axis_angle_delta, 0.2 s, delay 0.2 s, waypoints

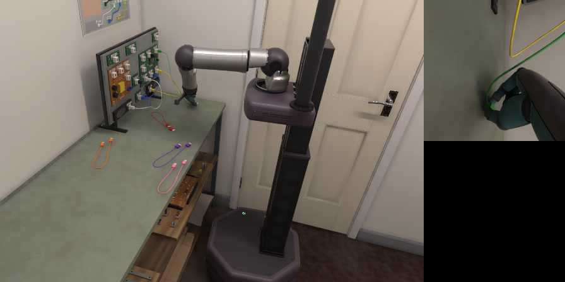R 464 -385 865, -39 -45 -80, 72 -69 3, 0, tips 15 34 125, 16 56 126, 6 44 69, -10 41 61, -21 40 55. Base. Camera 120 1258 1667, 11 -84 -53, -98 -17 7

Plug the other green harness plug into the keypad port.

position: 0.2 0.2 -0.2; rotation: -0.74 0.64 0.22 12.0; gripper: 0.0; thumb: 0.1 0.4 -0.1; index: 0.1 -0.7 -0.2; middle: 0.0 0.0 0.0; ring: 0.0 0.0 -0.1; little: 0.0 0.0 -0.1
base: 0.0 0.0 0.0
